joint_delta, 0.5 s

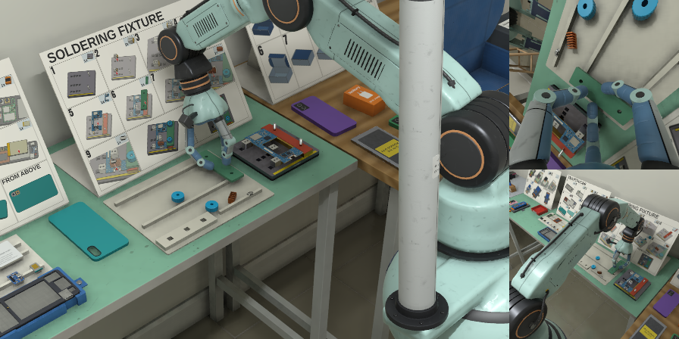R joints -6 57 65 2 76 4, 512 62 833, -42 0 -91, 91 1 -42, 26, tips 0 -19 143, 21 9 145, -20 8 145. Torso joints 280. Base. Camera -574 972 1841, 59 -55 -59, -68 -74 1

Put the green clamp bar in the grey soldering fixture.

R500488503500509500485t500500500i490498496m510498496
